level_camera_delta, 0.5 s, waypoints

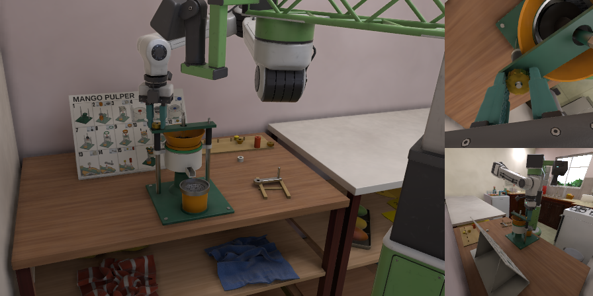R -184 447 1210, 0 100 0, 100 0 -9, 28. Base. Camera 703, 2 40 92, 100 -4 0

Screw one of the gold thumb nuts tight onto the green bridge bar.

R499500501500514500515 B500500500
